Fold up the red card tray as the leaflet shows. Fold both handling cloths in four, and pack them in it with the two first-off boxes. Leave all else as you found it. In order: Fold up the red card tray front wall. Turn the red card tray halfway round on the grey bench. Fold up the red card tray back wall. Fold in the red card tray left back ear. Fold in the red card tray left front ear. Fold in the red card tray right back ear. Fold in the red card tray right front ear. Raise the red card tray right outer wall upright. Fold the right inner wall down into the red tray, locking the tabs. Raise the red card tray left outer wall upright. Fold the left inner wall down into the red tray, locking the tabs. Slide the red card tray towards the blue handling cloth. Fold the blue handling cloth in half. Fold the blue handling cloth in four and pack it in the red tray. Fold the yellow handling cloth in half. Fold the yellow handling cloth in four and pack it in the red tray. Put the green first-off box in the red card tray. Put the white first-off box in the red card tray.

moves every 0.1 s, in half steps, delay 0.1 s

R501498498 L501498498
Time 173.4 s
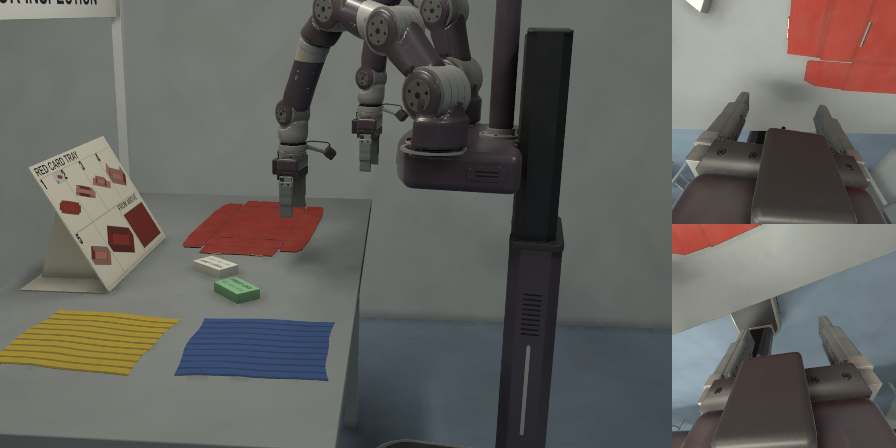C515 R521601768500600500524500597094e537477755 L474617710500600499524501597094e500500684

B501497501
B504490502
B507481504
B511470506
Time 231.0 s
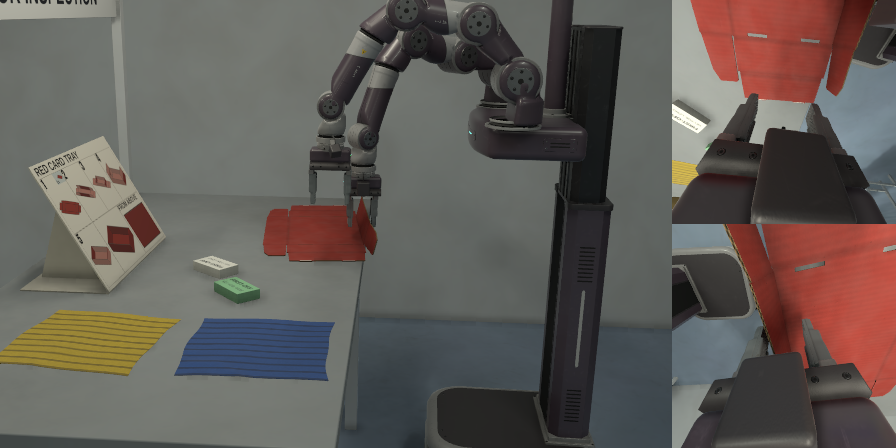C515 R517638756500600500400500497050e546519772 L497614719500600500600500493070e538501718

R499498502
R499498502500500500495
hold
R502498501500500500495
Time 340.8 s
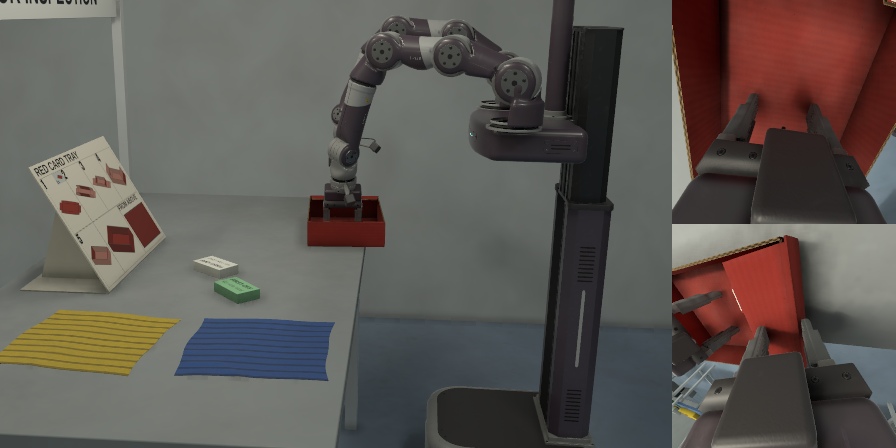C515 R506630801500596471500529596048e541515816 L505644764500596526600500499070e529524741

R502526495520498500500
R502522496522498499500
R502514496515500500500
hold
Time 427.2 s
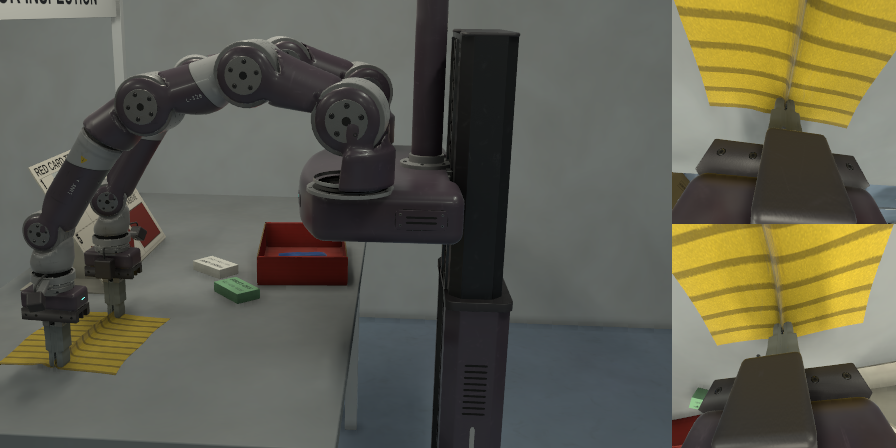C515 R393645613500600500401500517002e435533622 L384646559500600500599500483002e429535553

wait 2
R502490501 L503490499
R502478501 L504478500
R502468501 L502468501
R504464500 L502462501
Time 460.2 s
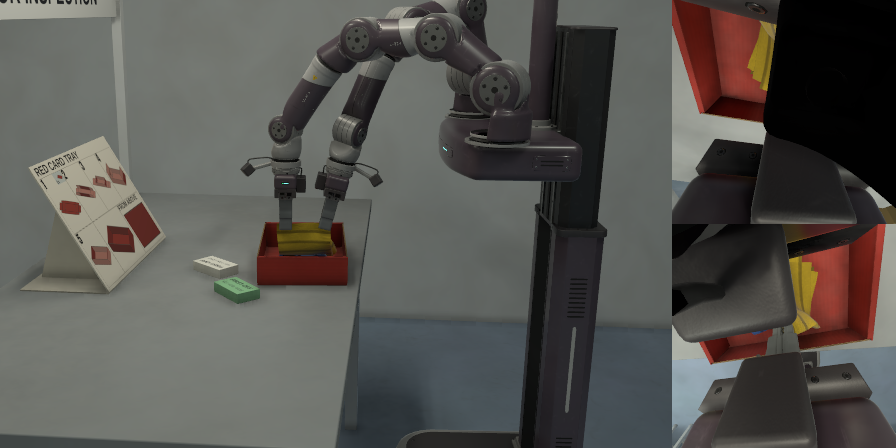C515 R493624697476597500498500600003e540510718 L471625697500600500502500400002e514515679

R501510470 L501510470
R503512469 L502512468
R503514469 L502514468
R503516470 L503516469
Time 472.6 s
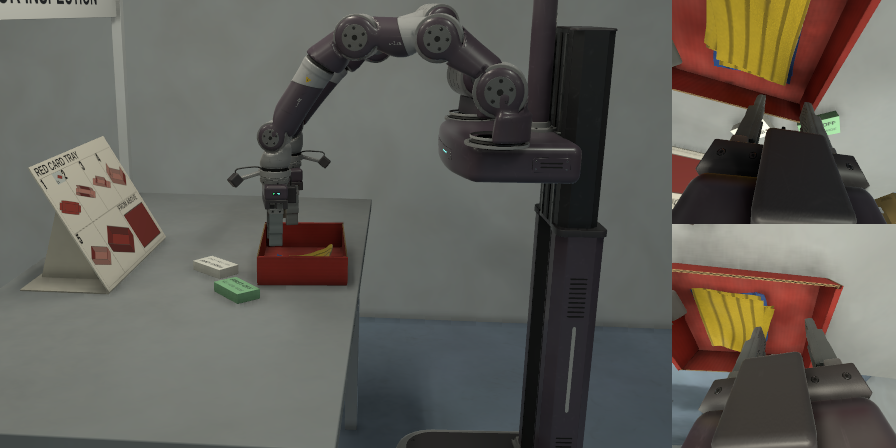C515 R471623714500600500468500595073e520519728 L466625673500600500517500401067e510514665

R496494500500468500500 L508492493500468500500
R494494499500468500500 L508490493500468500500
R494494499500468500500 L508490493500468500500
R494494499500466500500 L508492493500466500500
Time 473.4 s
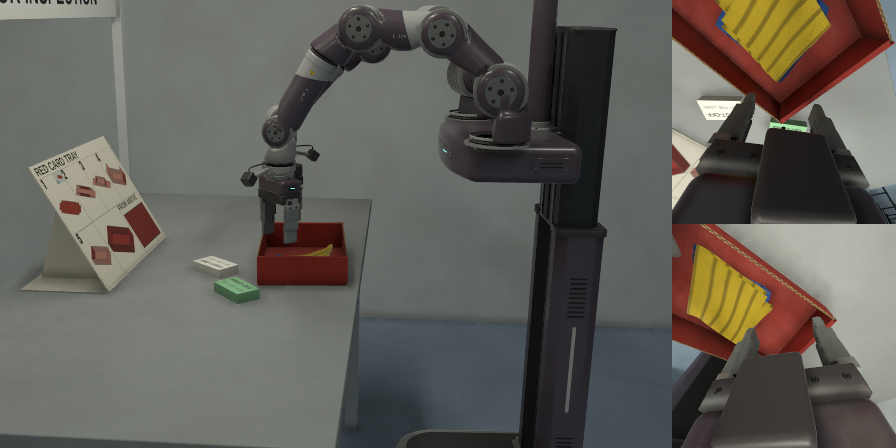C515 R467621713501600500426500567078e519519728 L469622669500600500562500422078e512509663

R495494498500464500500 L507492494500464500500
R495496496499464502500 L508496497500464500500
R494496493499464502500 L509498500500464500500
R496498494500464500500 L509498500500464500500
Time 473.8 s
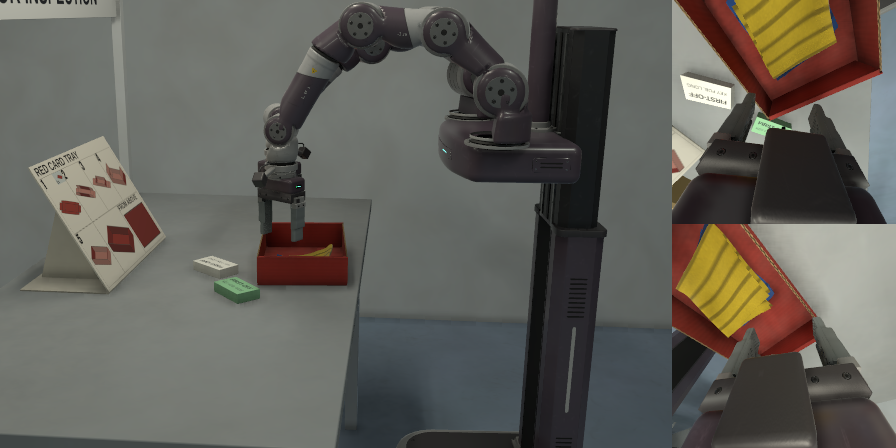C515 R466621713500600500411500545078e518519727 L470621669500600500581500441078e513508662

R496498494500466500500 L506498501500464500500
R496500494500466500500 L506498501500464500500
R494498493500464500500 L506498501500464500500
R496498494500464500500 L507498499500466500500
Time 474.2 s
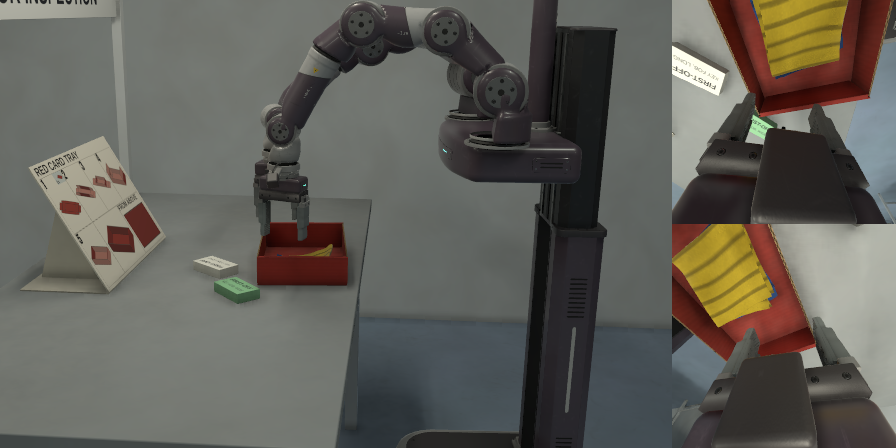C515 R465621711500600500402500520078e518520727 L472621669500600500594500465078e513507662

R496498494500464500500 L509498500500466500500
R496498494500464500500 L509498500500464500500
R496498494499466502500 L508498501500464500500
R495498496499466502500 L506498501500466500500
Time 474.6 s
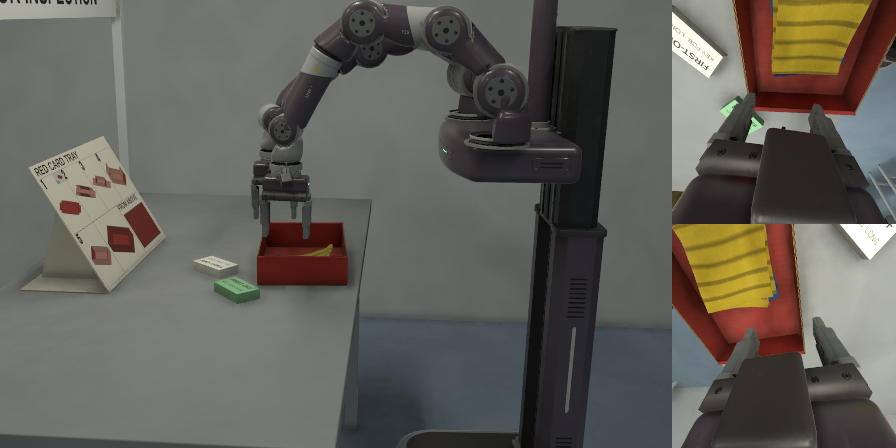C515 R463621710500600500400501493078e517522726 L473621668500600500600500491078e513507662

R497498497500466500500 L506498501500468500500
R498498495500468500500 L508498501500468500500
R496498494500470500500 L508498501500468500500
R496498494500470500500 L506498501500470500500
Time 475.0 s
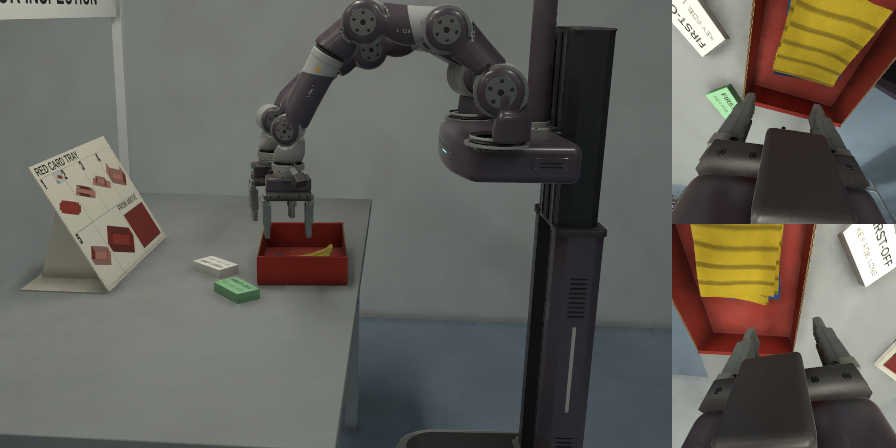C515 R462621709500600500405500469078e516522725 L474621669500600500599500516078e514506662

R496498494500470500500e491500496 L506498501500470500500
R497498497500470500500e493496497 L506498501500472500500e503502499
R495498496499472502500 L504500500500472500500
R500500496500474500500 L507500499500474500500
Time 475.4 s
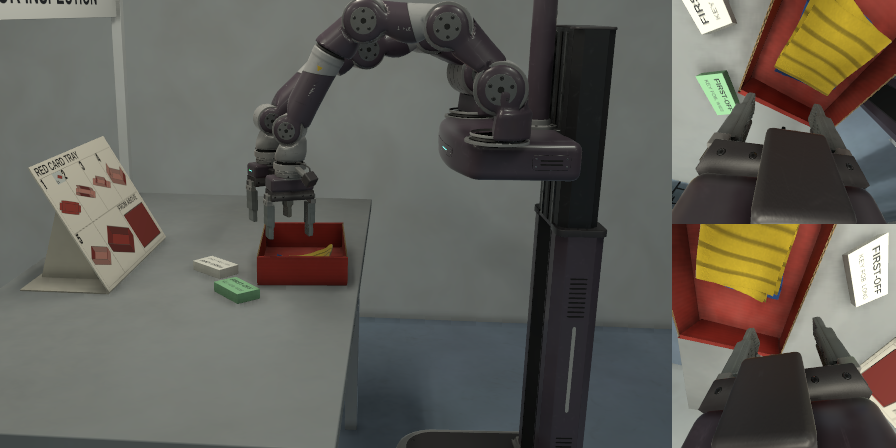C515 R461621708500600500414501448078e515522724 L475621669500600500593500537078e514505662

R495494496500474500500 L504494500502474501500
R499498497500476500500 L506498501500476500500
R499498497500478500500 L506500501500478500500
R499500497500478500500 L506498501500478500500
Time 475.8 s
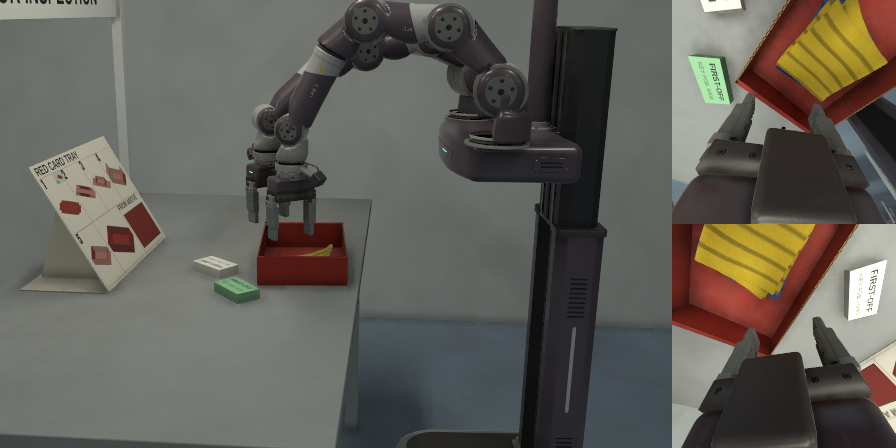C515 R460620706500600500425500433078e514523724 L476621668500600500584500554078e515506662

R499500497500480500500 L506498501500480500500
R499498497 L504498500500488500500
hold
L502498501
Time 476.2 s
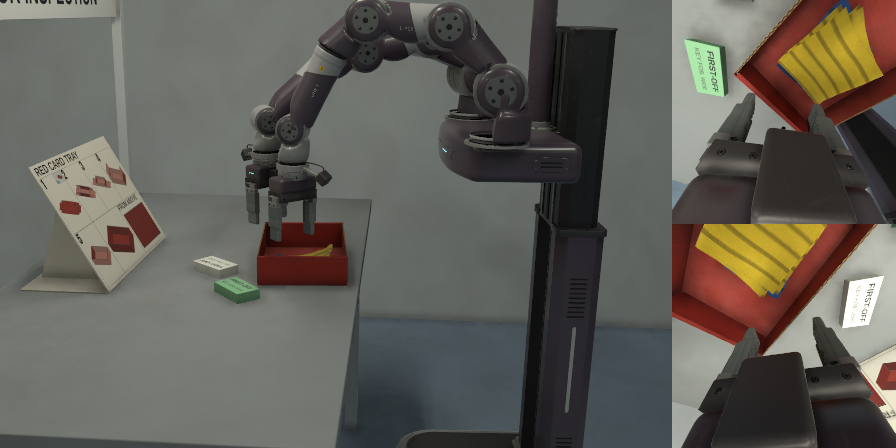C515 R459621706500600501433501426078e514524723 L476621668500600500577500563078e515505662

hold
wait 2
B503503500
B512510500
R501498498500498500500 B523520500
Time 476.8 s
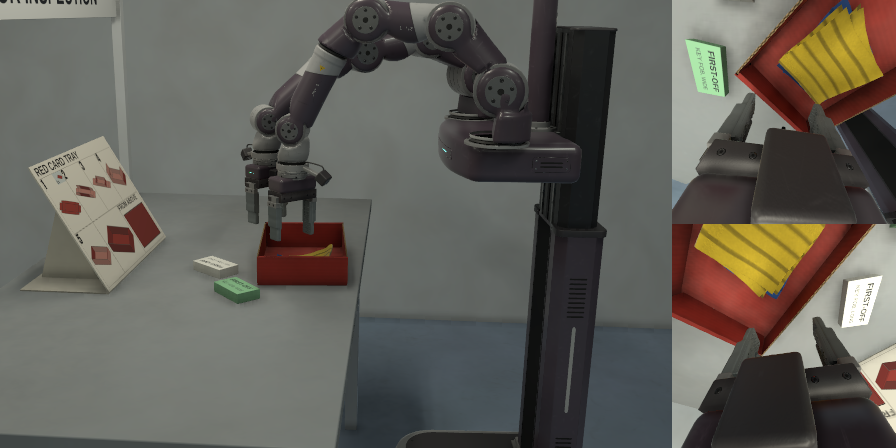C515 R459620705500600500433500426078e514524723 L476620668500600500577501563078e515505662

B534529500
R494504493 B540535500
B543537500
B540535500
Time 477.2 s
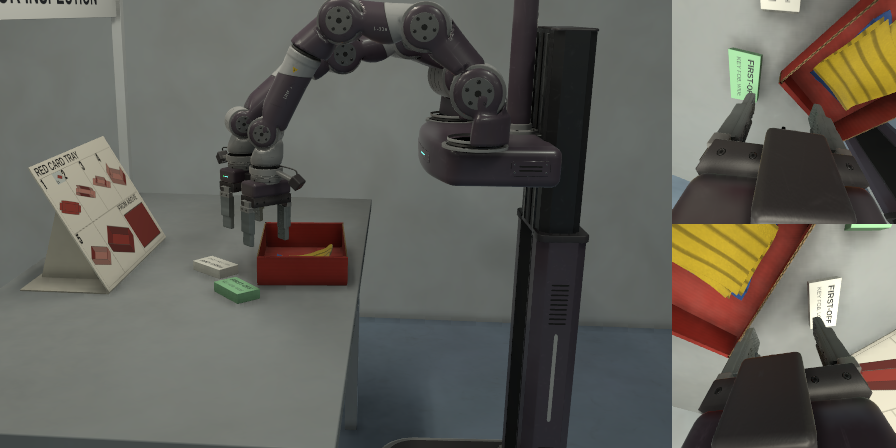C515 R443621693500600500434500425078e501524712 L460621656500600500577500563078e501506651

B532528500
B522520500
B510509500
hold
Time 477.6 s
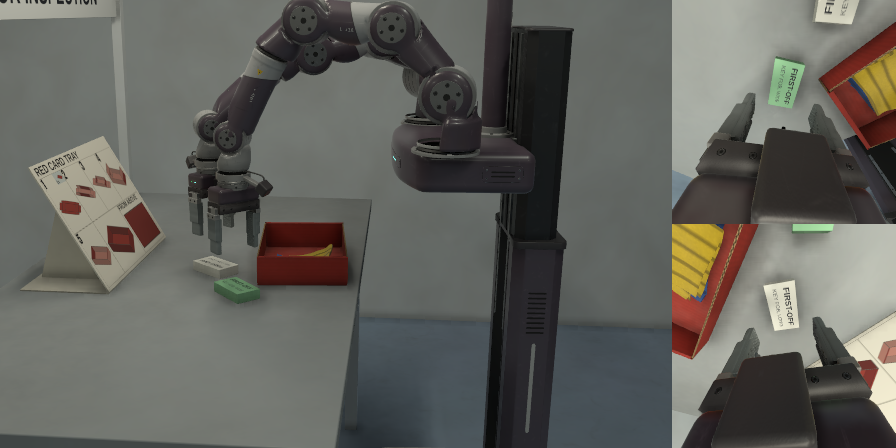C515 R430621682501600501434501425078e486523700 L447621644500600500577500563078e487505639

hold
hold
hold
hold
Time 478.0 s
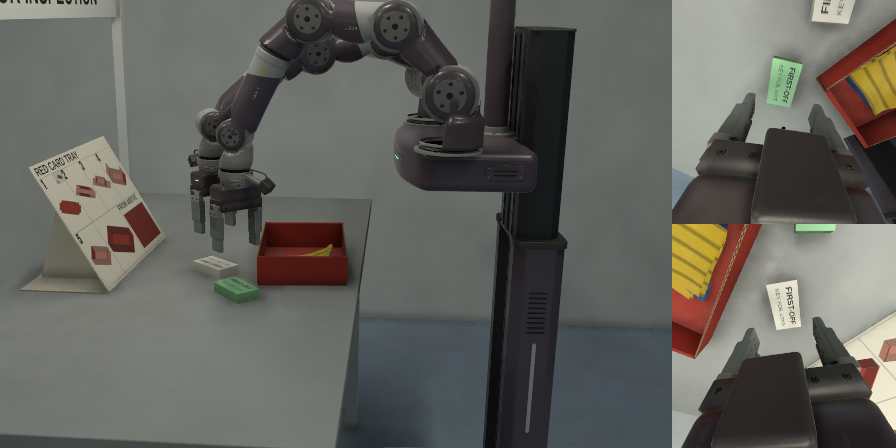C515 R432620683500600500434500425078e486524700 L448620646500600500577501563078e487505639

hold
hold
hold
R504512502 L504512500
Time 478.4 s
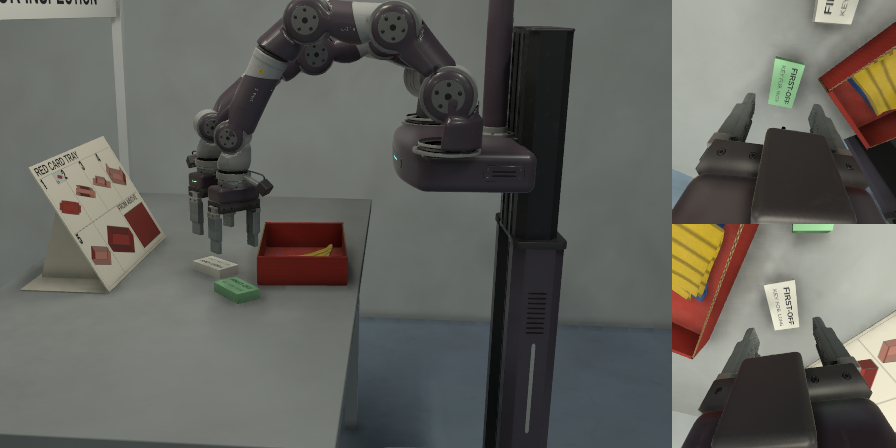C515 R431621682500600500434501425078e486524700 L448621645500600500577500563078e487505639

R502528501500502500500e488518497 L503528497500502500500e496514500
R501540503500504500500 L502540496500504500500
R503544503499504502500 L502544496500504500500
R504546502499504502500 L505548498
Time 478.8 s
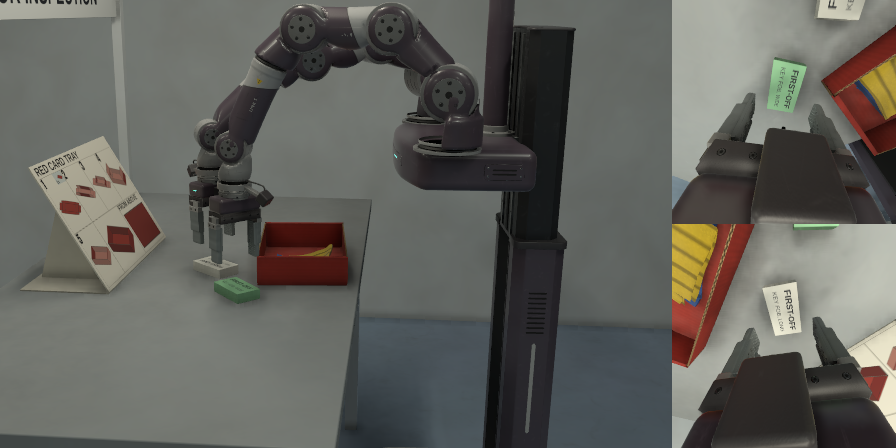C515 R431627683501600500432501426078e484527700 L448627645500600500579500562078e485509639

R504546502 L504548500
R502548501 L504548500
R502546501 L501544498
R502540501 L501542498
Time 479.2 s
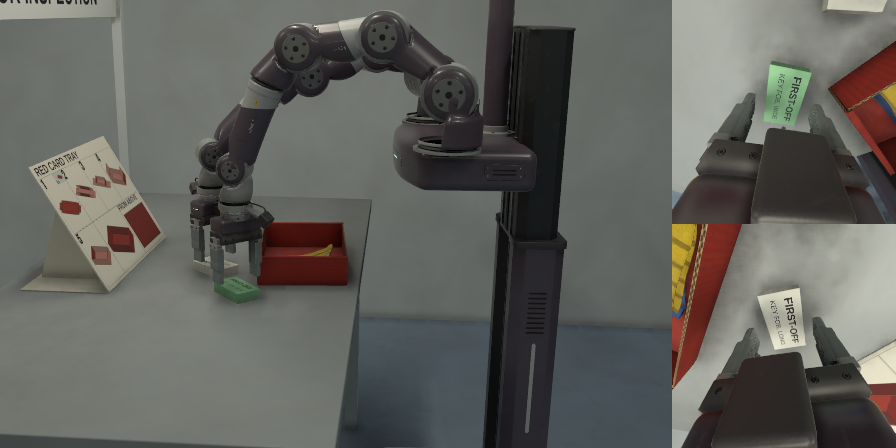C515 R431638683500600500431500427078e483536699 L448638644500600500579500561078e482518639

R502532501 L502534501
R502518501 L502518501
hold
hold
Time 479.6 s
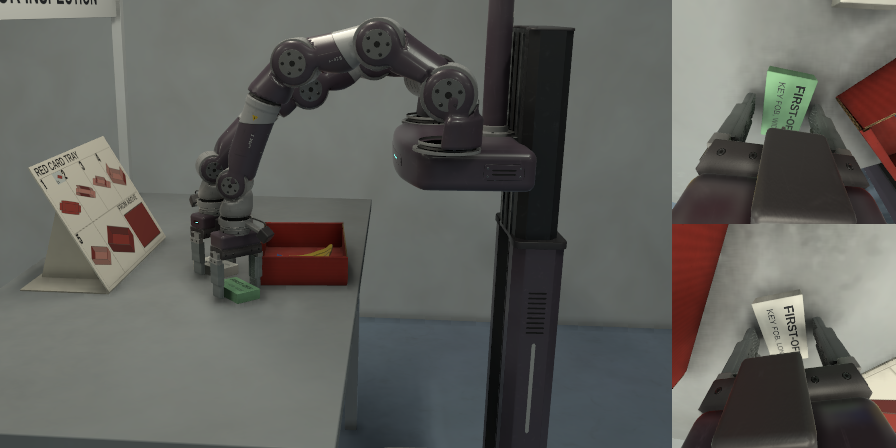C515 R431644683500600500431500427078e483542699 L448644644500600500579500562078e481525639

hold
R503498499500500500497 L502498501500502500497
R502498501500500500496 L502498501500502500496
R502498501500500500497 L502498501500500500497
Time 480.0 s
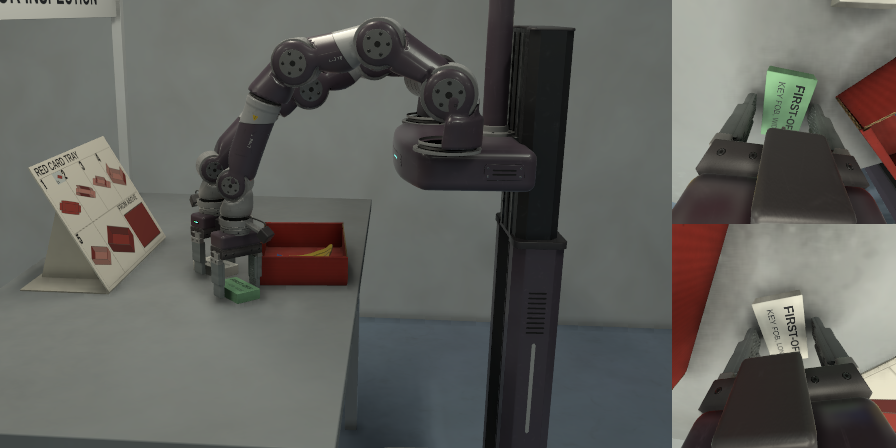C515 R431644683500600500431500427074e483542699 L448644644500600500579500561074e481525639

hold
R504498500500500500497 L502498501500500500497
hold
R502498501499500502497 L502498501500500500497
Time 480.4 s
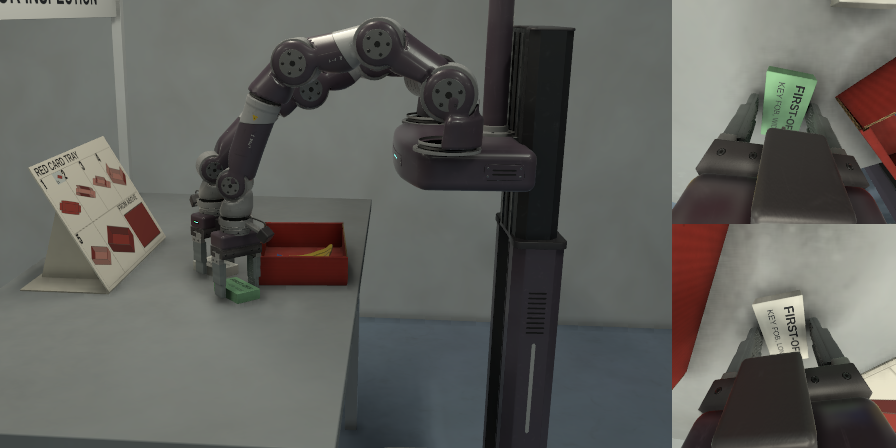C515 R431644683500600500431500427069e483542699 L448644644500600500579500561069e480525639

hold
R502498501500500500497 L502498501500500500497
hold
R502498501500500500497 L502498501499500502497
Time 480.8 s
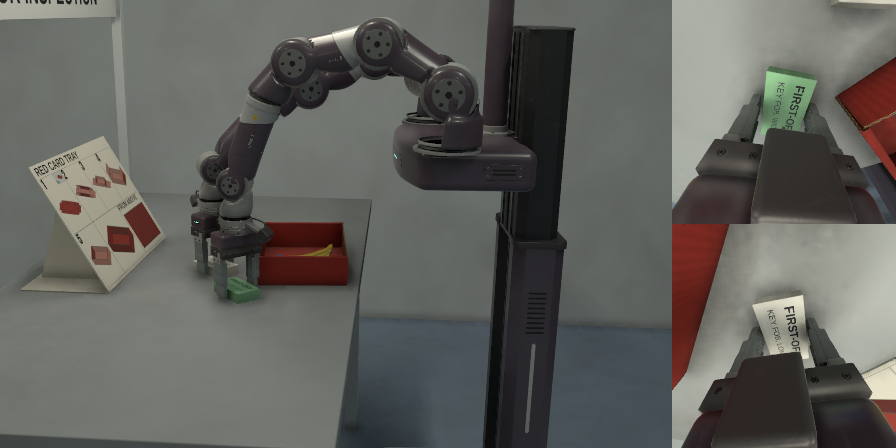C515 R431644683500600500431500427063e483542699 L448644644500600500579500561063e480525639

hold
R502498501500500500497 L502498501500500500497
hold
R502498501500500500497 L503498499500500500497
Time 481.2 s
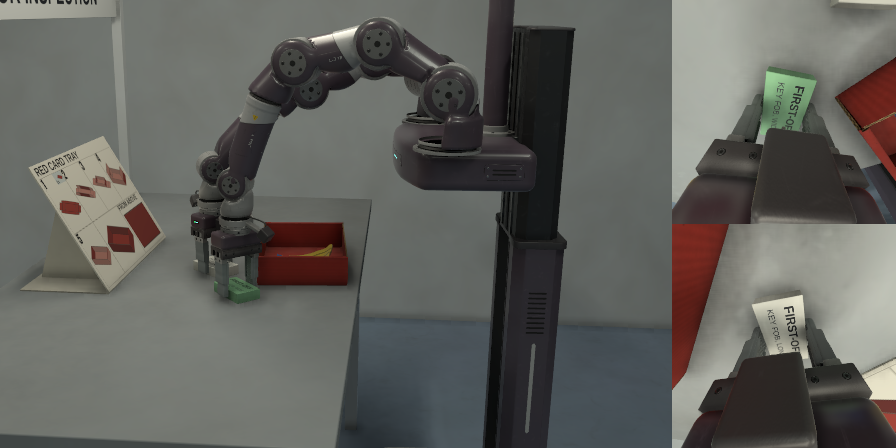C515 R431644683500600500431500427057e483542699 L448644644500600500579500561057e481525640

hold
R502498501500500500497 L502498501500500500497
hold
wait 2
R504484500 L502480501
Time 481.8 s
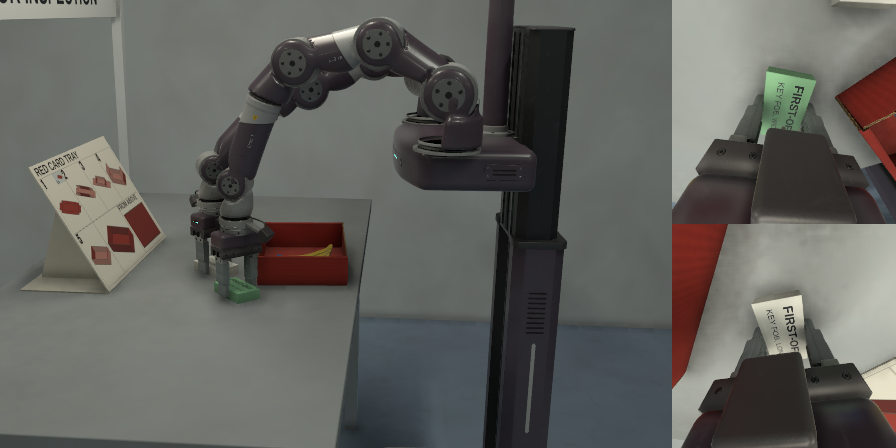C515 R431644683500600500431500427054e483543699 L448644644500600500579500561054e481525640

R504472500 L502462501
R502462501 L503452499
R504462502 L504450502
R503458503500502500500 L508446506500502500500
